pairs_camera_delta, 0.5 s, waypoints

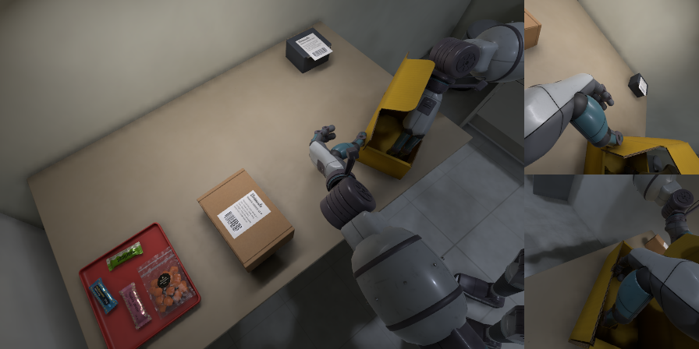R 424 -103 878, -5 41 91, -52 77 -37, 91, tips 20 2 153, 30 113 154, 6 113 155. L 218 -105 764, 63 -55 55, 75 22 -63, 66, tips 21 -15 153, 30 -101 155, 6 -101 155. Base. Camera 776, -4 -45 -89

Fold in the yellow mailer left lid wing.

R: position x=+1 y=+4 z=+10 rotation rx=+0.4 ry=-0.1 rz=+0.0 grip=-2 thumb thumb_x=+2 thumb_y=+1 thumb_z=+0 index index_x=+1 index_y=+0 index_z=+0 middle middle_x=+0 middle_y=+0 middle_z=+0 | L: position x=+35 y=-25 z=+2 rotation rx=-0.8 ry=-3.1 rz=-2.5 grip=-18 thumb thumb_x=+0 thumb_y=-10 thumb_z=+0 index index_x=+0 index_y=+10 index_z=+0 middle middle_x=+0 middle_y=+10 middle_z=+0 | base forward=+0 left=+0 turn_left=+0.0
